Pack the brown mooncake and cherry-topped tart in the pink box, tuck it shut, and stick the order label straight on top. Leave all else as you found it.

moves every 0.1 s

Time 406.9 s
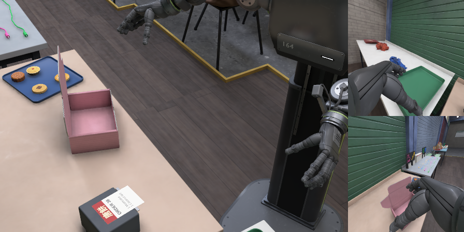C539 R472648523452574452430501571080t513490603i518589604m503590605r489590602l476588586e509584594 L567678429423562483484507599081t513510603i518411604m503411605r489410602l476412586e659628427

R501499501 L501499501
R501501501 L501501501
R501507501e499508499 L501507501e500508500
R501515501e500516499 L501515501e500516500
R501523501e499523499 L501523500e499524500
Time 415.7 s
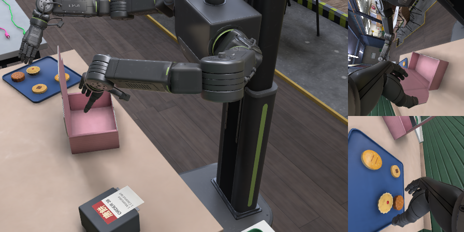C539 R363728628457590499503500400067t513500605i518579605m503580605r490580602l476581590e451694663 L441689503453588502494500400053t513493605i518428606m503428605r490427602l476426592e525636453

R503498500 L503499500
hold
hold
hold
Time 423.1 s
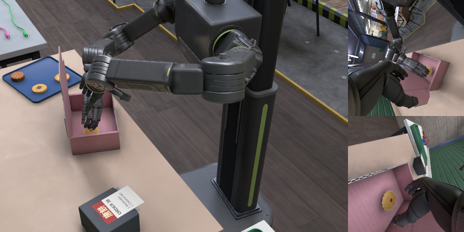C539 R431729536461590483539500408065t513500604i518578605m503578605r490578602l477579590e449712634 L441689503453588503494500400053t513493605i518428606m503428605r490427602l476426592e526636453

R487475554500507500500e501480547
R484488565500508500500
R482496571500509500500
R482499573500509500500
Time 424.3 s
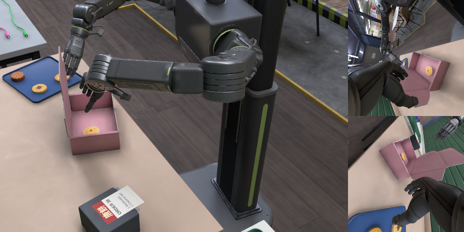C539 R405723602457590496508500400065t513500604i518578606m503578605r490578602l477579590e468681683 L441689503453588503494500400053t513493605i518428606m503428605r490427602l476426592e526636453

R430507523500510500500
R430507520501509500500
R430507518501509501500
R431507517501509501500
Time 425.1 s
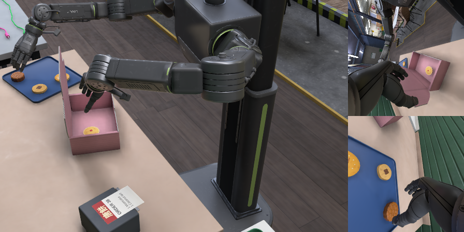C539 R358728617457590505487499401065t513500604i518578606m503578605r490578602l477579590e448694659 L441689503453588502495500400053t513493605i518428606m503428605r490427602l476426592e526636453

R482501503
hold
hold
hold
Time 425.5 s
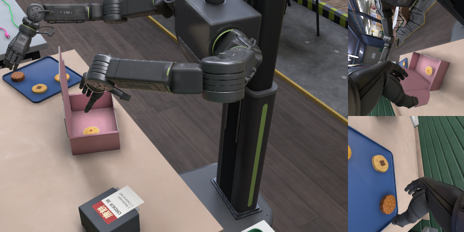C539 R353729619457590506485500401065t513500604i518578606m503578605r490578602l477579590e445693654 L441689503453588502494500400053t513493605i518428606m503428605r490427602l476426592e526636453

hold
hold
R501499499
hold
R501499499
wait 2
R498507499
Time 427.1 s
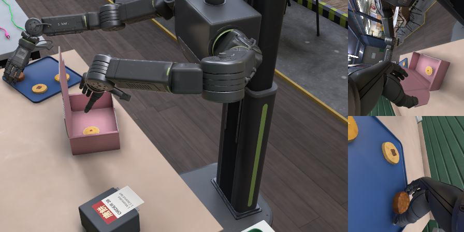C539 R350743618457590507484500401065t513500604i518578605m503578605r490578602l477579590e443696647 L441689503453588502494500400053t513493605i518428606m503428605r490427602l476426592e526636453

hold
Rt500506500i500495500m500494500r500495500l500495502
Rt500512500i500489500m500489500r500489500l500489502
Rt500512500i500489500m500488500r500488500l500488501
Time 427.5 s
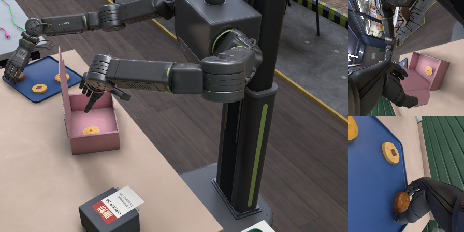C539 R350743618457590507484500401050t513508605i517572605m503570605r490570602l477571592e443696647 L441689503453588503494500400053t513493605i518428606m503428605r490427602l476426592e526636453

Rt500511500i500489500m500488500r500489500l500489500
Rt499500500i500496500m500501500r500496500l500498499
Rt500505500i500499500m500501500
R502494500t500507500
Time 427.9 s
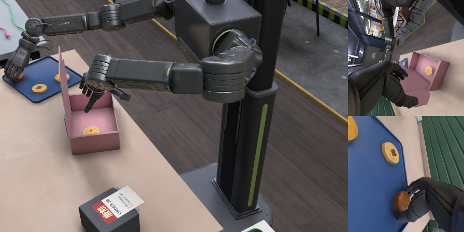C539 R350743618457590507484500401047t513509605i517569606m503569605r490564602l477566591e443696647 L441689503453588503494500400053t513493605i518428606m503428605r490427602l476426592e526636453

R503485500i500499500m500498500l500499500
R512478497500498501500t500506499i500497499r500499500
R530475493500495501500i500495499m500496499
R548477487500492500500i500495500
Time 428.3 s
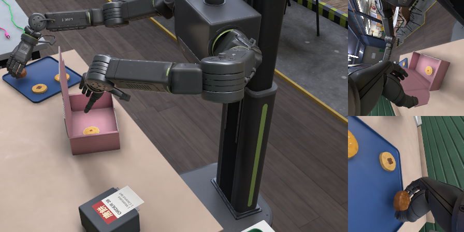C539 R355736616456589506487500401045t513510604i518569605m503568605r490563602l477565592e446696653 L441689503453588503494500400053t513493605i518428606m503428605r490427602l476426592e526636453

R562480484500490500500i500496500r500499500
R569483481499488499500
R572485480499488499500
R572485480499488499500
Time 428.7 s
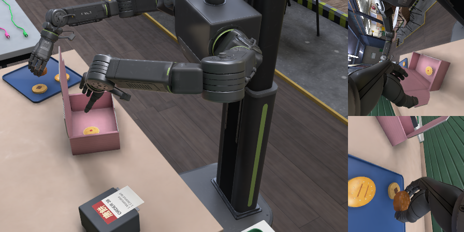C539 R379730610455589500500500400045t513510604i518569605m503568605r490563602l477565592e457694670 L441689503453588503494500400053t513493605i518428606m503428605r490427602l476426592e526636453

R572485481500488499500
R571485481500487499500
R571485480500487499500
R568486475499488499500
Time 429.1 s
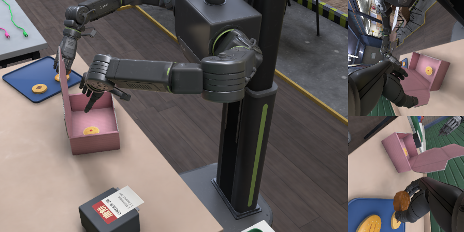C539 R403725602455589494515501401045t513510604i518569605m503568605r490563602l477565592e466685681 L441689503453588503494500400053t513493605i518428606m503428605r490427602l476426592e526636453

R563487466499488499500
R552490454499489499500
R539493442500490499500
R528496434500491499500
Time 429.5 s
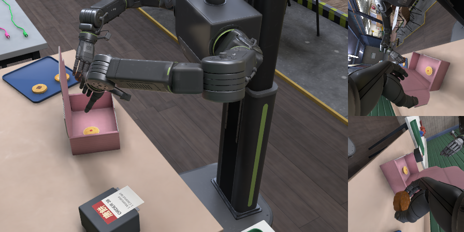C539 R420722586457590488527500404045t513510604i518569605m503568605r490563602l477565592e465687680 L441689503453588502494500400053t513493605i518428606m503428605r490427602l476426592e526636453

R522496430500492499500
R521498430499492500500
R521501432499492500500
R518511444499494500500
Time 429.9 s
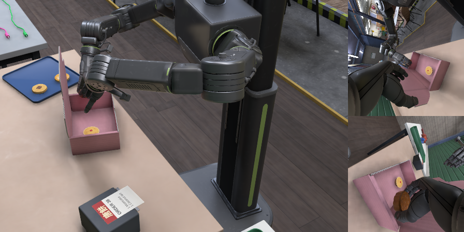C539 R427723561459590484536500407045t513510604i518569605m503568605r490563602l477565592e454703659 L441689503453588502495500400053t513493605i518428606m503428605r490427602l476426592e526636453

R512525463499496500500
R506537482
R503543495
R501541500t501507500m500498500e511511503
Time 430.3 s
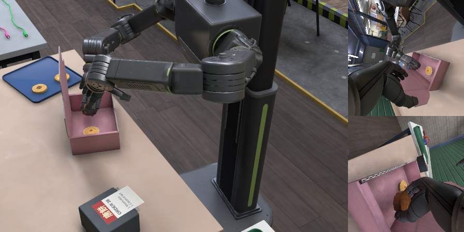C539 R429735554460590483538500408045t513510604i518569605m503568605r490563602l477565592e455711651 L441689503453588503494500400053t513493605i518428606m503428605r490427602l476426592e526636453

R501535501
R501524501
hold
R501504501
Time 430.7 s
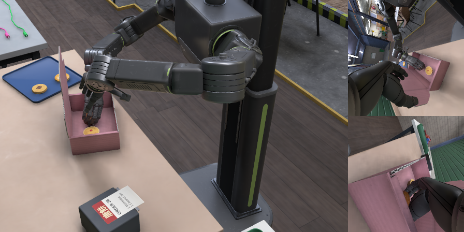C539 R429743554460590483539499408045t513511605i518569605m503568605r490563602l477565592e457713652 L441689503453588503494500400053t513493605i518428606m503428605r490427602l476426592e526636453

hold
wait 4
R500499501
R500500502
hold
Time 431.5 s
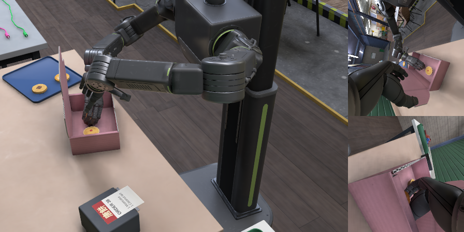C539 R429743554460590483539499408045t513511605i518569605m503568605r490563602l477565592e458713652 L441689503453588503494500400053t513493605i518428606m503428605r490427602l476426592e526636453

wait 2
Rt500504500i500497500
Rt500501500i500499500m500499500
Rt500499500i500501500m500501500r500501500l500501500
Rt500499500i500502500m500502500r500502500l500502500
Rt500498500i500502500m500502500r500503500l500503500
Rt500498500i500503500m500503500r500503500l500503500
Rt500496500i500504500m500504500r500504500l500504500
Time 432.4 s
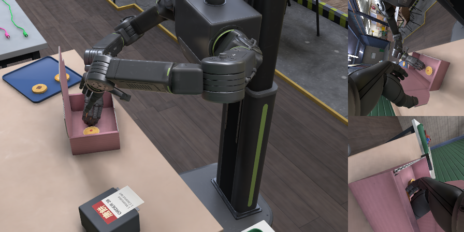C539 R429744554460590483538499408050t513508605i518572605m503571605r490565602l477568592e458713652 L441689503453588503494500400053t513493605i518428606m503428605r490427602l476426592e526636453

Ri500504500m500503500
Ri500503500
Ri500501500
R501497500 L501499501500501500500
R502489500i500499500 L499500502500503500500
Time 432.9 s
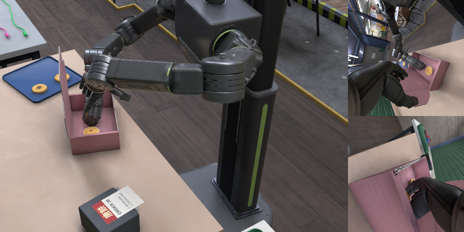C539 R429744554460590483538499408057t513505605i518575605m503573605r490568602l477571592e458713652 L441689503453588503494500400053t513493605i518428606m503428605r490427602l476426592e526636453

R502477501r500503500l500503500 L496500502500506500500
R504463501i500498500r500506500l500505500 L492501503500509500500
R504451502500499501500r500505500 L489501504500512500500
R500444506500495501500 L485502505500516500500
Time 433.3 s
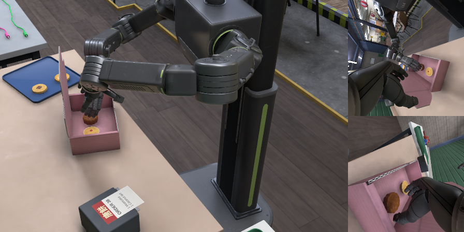C539 R429732555459590482539499408056t513505605i518574605m503573605r490573602l477576591e455710652 L439690504454588507484500401053t513493605i518428606m503428605r490427602l476426592e521638454

R495442512500491501500e480470504 L483502506500518500500
R486444520500484500500e480459512 L481502506500520500500
R478447527500478500500e482454516 L481502507500521501500
R473448531499474501500e484449517 L481504507500521501500
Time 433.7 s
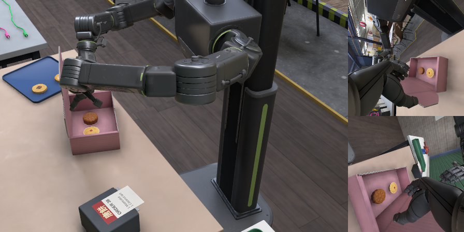C539 R426713560462589476554501416056t513505605i518574605m503573605r490574602l477576592e448698655 L432690506457589518462500408053t513493605i518428606m503428605r490427602l476426592e510641458

R471449532498473501500e486450513 L481507506500519501500
R470453532498473501500e487456505 L481513504500515500500
R471462528498475501500e489461501 L483519502500511500500
R474485519499482501500e491472497 L486524500
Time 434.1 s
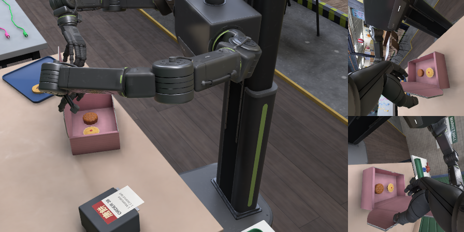C539 R416697571471588464578500437056t513505605i518573605m503573605r490574602l477576592e444682659 L425695508462588527444500417053t513493605i518428606m503428605r490427602l476426592e498646464

R478509509499490500500e495483498 L490526499
R486524503e498493499 L495523499500501501500
R493526501e500494502 L498518499
R498517500e500497501 L500511500
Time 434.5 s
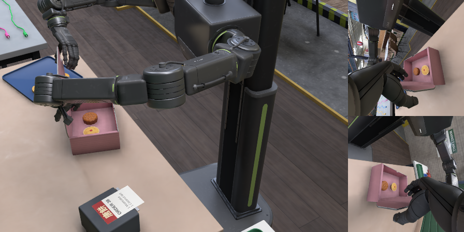C539 R409702573474588460583499444056t513505605i518573605m503573605r490574602l477576592e443677659 L422703508462588528441500419053t513493605i518428606m503428605r490427602l476426592e494651466

hold
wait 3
L502499500
hold
R502499499
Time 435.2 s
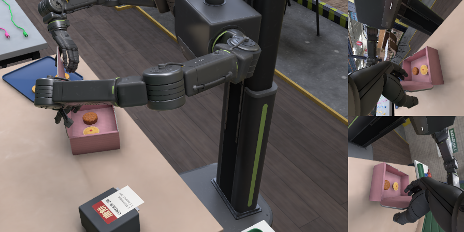C539 R409704573474588461583499444056t513505605i518573605m503573605r490574602l477576592e443677659 L422704508462588528442500419053t513493605i518428606m503428605r490427602l476426592e494651466

hold
hold
hold
R502499499500504501500t499498500i500502500m500502500r500502500l500502499 L502499501500496500500t500502500i500498500m500498500r500498500l500498500
R503499498500508501500 L503499502500492500500
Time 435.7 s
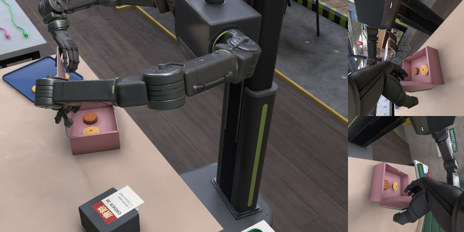C539 R409704573473588461582500443056t513505605i518574605m503574605r490574602l477576591e443677660 L422704508462588527442500418053t513494605i518428606m503428605r490427602l476426592e495651466

R505499497500513500500 L505499503500486500500
R507499497500517500500 L506498505500481500500
R509499496500522500500 L508499506500477500500
R511499497500525500500 L509499506500475500500
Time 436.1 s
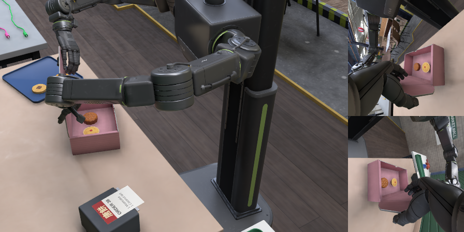C539 R411704572466588467570500428060t512503605i518575605m503575605r490576602l478574592e445676663 L423704509457588518461500408057t513495605i518426606m503426605r490426602l477424592e500648462

R512499496500526500500l499502499 L510499507500473500500
R513499495500526500500t501501500 L510499508500473500500
R513499494500526500500t501502500l498502499 L510499510500473500500
R513499492500527500500l497503499 L509499512500473500500t501498500l499500500
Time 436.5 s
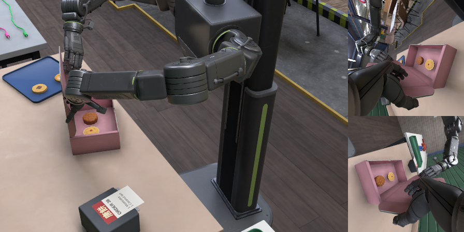C539 R414704571457588480544501410061t512502604i518575605m503575605r490576602l479574592e448674667 L426704511454589503492499400058t512496604i518426606m503426605r490426602l478424591e507642459

R512499490499526500500t502503500l496505498 L508499514500473500500
R513499488499525500500l496506498 L507499516500474500500l498499500
R513499485500521500500 L506499519500478500500
R514499482500517500500 L506499521500483500500l497498500
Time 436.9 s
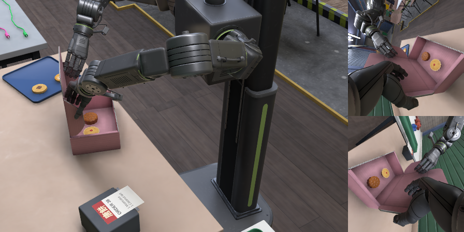C539 R418704567453588493515500401059t512503604i518575605m503575605r490576602l477576591e447674665 L428704516455589489523500403057t512496604i518426606m503426605r490426602l478425592e508628466

R514499478500511500500l497505498e485518472 L505499524500489500500t502498500
R513499476t502502500l498504499e487532468 L503499526
R510499476l500502499e490536467 L500499526l498498499
R506499480l501500500e493529472 L498499521499499500500l500499500
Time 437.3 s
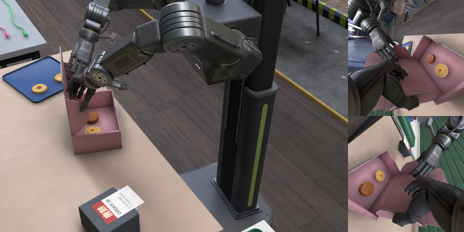C539 R422704559453588497506500400060t514502604i518575605m503575605r490576602l475579590e442682656 L429704525456589485533500405058t513497604i518426606m503426605r490426602l476425592e504618478

R502498494t500503501 L499498507t501496501
R499496508 L502496492500501501500
R496493520501496500500t500504501l500499500 L504492480500505501500t501495501
R494490524500490501500t499504500 L504489475500510501500t500495500
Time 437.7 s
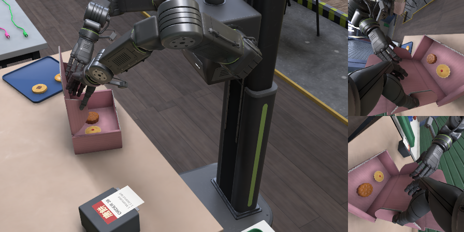C539 R422703560453588497507500400059t514503605i518575605m503575605r490576602l477577591e443685656 L429703524455588485531500405057t514496605i518426606m503426605r490426602l477424591e504618477

R492485523499484502500 L502485474500515502500
R489480521498481504500 L499480475500519504500
R487473514496481509500 L494473480501519510500t499499500
R486467508493483514500t499499500 L490467486501517516500t499501500
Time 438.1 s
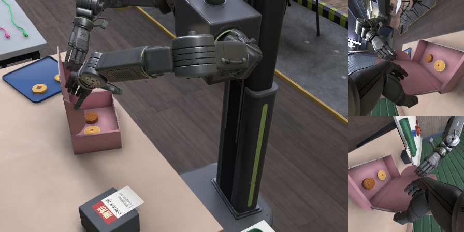C539 R418697567451586485528499404057t513506605i518575605m503575605r490576602l477577591e447680665 L428696516449586495511501401053t513492605i518426606m503426605r490426602l477424591e512631462

R486463502491485518500t500498500 L488464492502514520500t499503500
R486462500489487519500 L487463495502513522500
R485463499489487520500t500498500 L486463495503513522500
R483465498489488519500 L484465494503512522500
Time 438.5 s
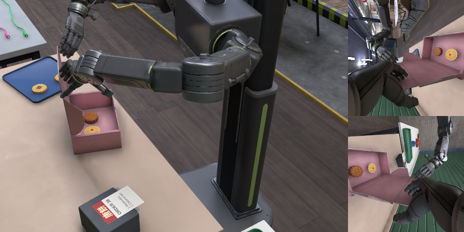C539 R412683567438570465545496411058t513504605i518575605m503575605r490576602l477577591e449678668 L423683514429570508493504400056t513495605i518426606m503426605r490426602l477424591e516640455

R476473496491490516500 L477473494503510519500
R470482495493492512500 L470483493502508515500
R469493495496495508500 L469494494
R474500495498498504500 L474500495
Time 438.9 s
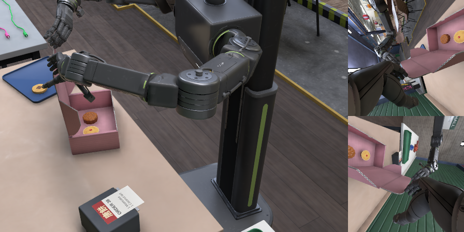C539 R402675565432556453555496416059t513503605i518575605m503575605r490576602l477577591e448679665 L413675512419556518482504402056t513495605i518426606m503426605r490426602l477424591e511648455

R485502497 L485502498
L495501499500500501500
hold
hold
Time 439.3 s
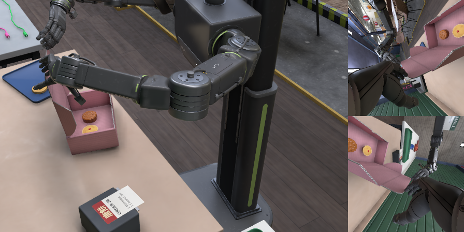C539 R398676565431555452555496417059t513503605i518575605m503575605r490576602l477577591e447680663 L409676512419555518481504402056t513495605i518426606m503426605r490426602l477424591e508650456

hold
hold
hold
R507499501 L507499502
R513498502e504494508 L514498503
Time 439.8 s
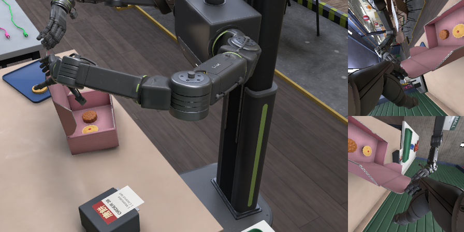C539 R399676565431555452555496417059t513503605i517575605m503575605r490576602l477577591e447680664 L410676512418555518481504402056t513495605i518426606m503426605r490426602l477424591e509650456

R518498504e506494510 L519498503
R520498504 L521498504
R520498503 L520499503
R518498503 L518498504
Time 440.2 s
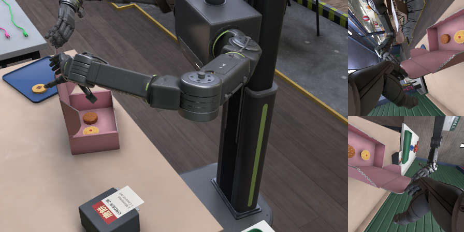C539 R406675566431555452555496416059t513503605i517576605m503575605r490576602l477577591e449678667 L417676513418555518481504402056t513495605i518426606m503426605r490426602l477424591e514648454

R516495503i500499500 L515494503
R513490503 L513490503
R506487501 L506487501
R497487499 L497488499
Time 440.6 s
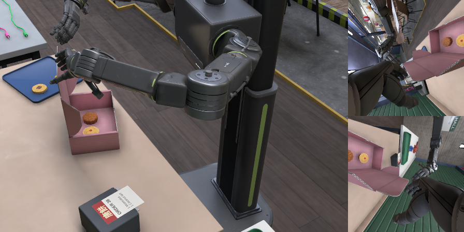C539 R409672567431555452555496416059t513503605i517575605m503575605r490576602l477577591e450677669 L420672514418555518481504402056t513495605i518426606m503426605r490426602l477424591e517647453

R485494498500501500500 L483494498500501500500
R477502497499502500500 L473501497500502500500e476503511
R473510497 L470510496
R474515496 L473514496
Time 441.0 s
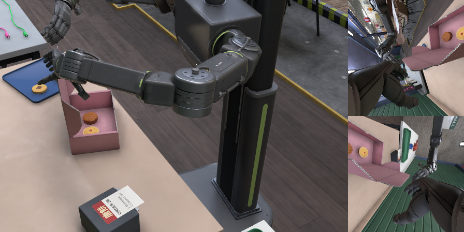C539 R401673566431555453554495416059t513503605i517575605m503575605r490576602l477577591e448678666 L411673512419555519479504402056t513495605i518426606m503426605r490426602l477424591e510647456

R483512498 L483512497
hold
hold
hold
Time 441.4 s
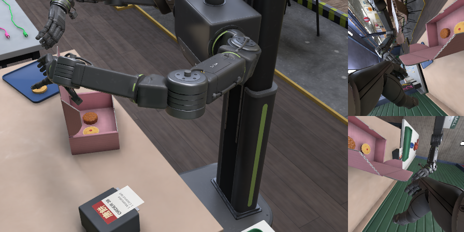C539 R398676565431555453554495416059t513503605i517575605m503575605r490576602l477577591e447680664 L407676512419555519479504402056t513495605i518426606m503426605r490426602l477424591e507649457

R501499500
R501500500t500497500i500503500m500503500r500503500l500502499 L501500500t500504500i500496500m500497500r500497500l500497499
R506505500t500491500i500509500m500509500r500509500l500507497 L505505501t500510500i500491500m500491500r500491500l500493497
R512509502t500491500i500507501r500509500 L512509502t500511500i500491500m500490500r500491500l500492496
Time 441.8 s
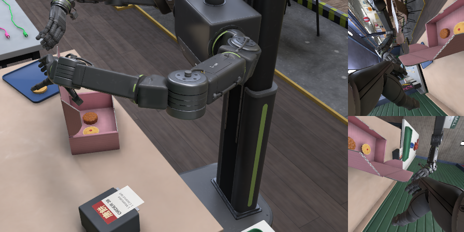C539 R398677565430554453553495416071t513497605i518581605m503581606r489581603l477582589e447680664 L408677512419555519480504402069t513502605i518419606m503420605r490420602l477420590e507650457

R521509504i500506500 L522509504i500494500r500493500
R529506505 L529506505
R533504505 L533504506i500499500
R534504505 L533504506
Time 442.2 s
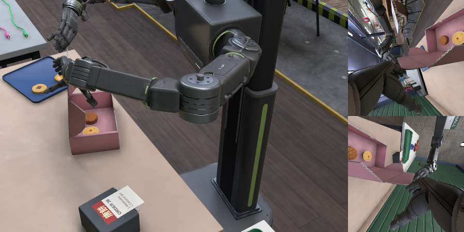C539 R408679567430554453553495415077t513494605i517584606m503584605r489585602l477584588e451679670 L418679514418555519480504402079t513506604i517414605m503416605r489415602l477418589e513650453

R533507505i501501500 L532507505
R532509505 L532509505i501501500
R532511505i502501500 L532511505
R531513505 L531513506i501501500
